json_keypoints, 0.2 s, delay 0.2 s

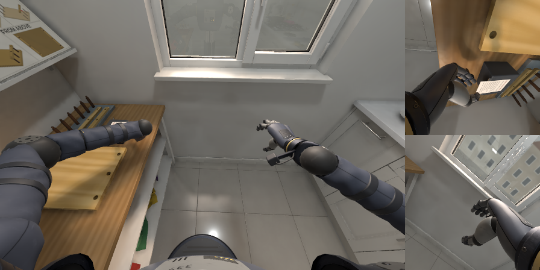R 493 -244 1049, 46 8 -88, 87 15 47, 70, tips 15 5 125, 21 89 125, 4 89 125, -12 90 121, -27 89 109. L 663 399 930, 68 73 -10, 7 7 99, 25, tips 15 -27 124, 21 -67 125, 4 -67 125, -13 -68 121, -28 -70 109. Base. Head 0 48. Camera 129 0 1474, 67 0 -74, 0 -100 0
{"right": {"points": [437.7, -253.0, 1155.5, 454.1, -250.4, 1028.5, 532.1, -237.0, 1070.5], "thumb": [14.7, 4.5, 124.8], "index": [21.3, 89.0, 125.5], "middle": [4.1, 89.2, 125.2], "ring": [-12.3, 90.1, 121.2], "little": [-27.3, 89.2, 109.2]}, "left": {"points": [582.0, 311.8, 941.6, 665.0, 400.7, 952.2, 661.9, 397.4, 907.0], "thumb": [15.0, -26.7, 124.2], "index": [20.9, -67.0, 125.3], "middle": [3.9, -67.4, 125.2], "ring": [-12.6, -67.6, 121.1], "little": [-27.8, -69.8, 109.2]}, "base": [0.0, 0.0, 0.000], "head": [0.002, 0.836]}

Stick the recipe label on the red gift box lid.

{"right": {"points": [437.7, -253.1, 1155.6, 454.1, -250.5, 1028.6, 532.2, -237.0, 1070.7], "thumb": [14.6, 5.1, 124.6], "index": [21.3, 88.9, 125.5], "middle": [4.1, 89.4, 125.2], "ring": [-12.3, 90.0, 121.2], "little": [-27.8, 91.1, 108.0]}, "left": {"points": [582.9, 313.6, 927.9, 666.2, 402.3, 938.4, 663.1, 398.9, 892.8], "thumb": [15.1, -26.5, 124.2], "index": [20.9, -67.6, 124.9], "middle": [3.9, -67.0, 124.8], "little": [-27.7, -69.6, 109.2]}, "base": [0.1, 0.0, 0.000], "head": [0.004, 0.836]}
